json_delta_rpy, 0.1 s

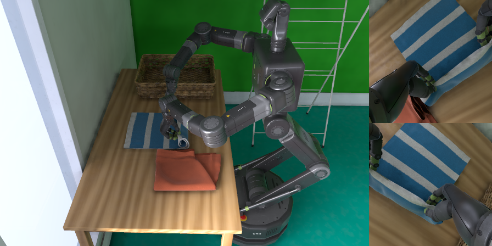R 464 -96 62, -59 10 -80, 81 8 -59, 9, tips 17 35 125, 21 59 126, 4 57 125, -12 52 122, -27 54 109. L 464 98 61, -59 -10 -80, -81 9 59, 2, tips 15 -34 126, 20 -51 126, 5 -50 125, -13 -47 121, -27 -49 109. Base. Camera 403 1298 1080, 1 -78 -62, -100 -2 0

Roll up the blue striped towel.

{"right": {"position": {"x": 3.8, "y": 0.3, "z": -2.1}, "rotation": {"roll": 0.1, "pitch": 1.3, "yaw": 0.2}, "grip": 0.00}, "left": {"position": {"x": 3.9, "y": 0.1, "z": -1.9}, "rotation": {"roll": 0.1, "pitch": 1.2, "yaw": 0.0}, "grip": 0.00}}
